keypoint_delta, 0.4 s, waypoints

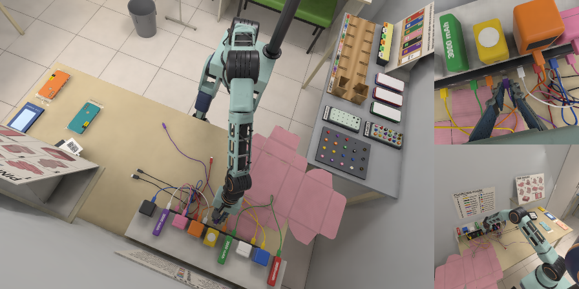R 106 1036 101, -14 94 -31, -93 -1 38, 15. Base. Camera 1105, 9 92 38, 100 -10 0

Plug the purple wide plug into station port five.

R499500498486500506513501495 B500500500
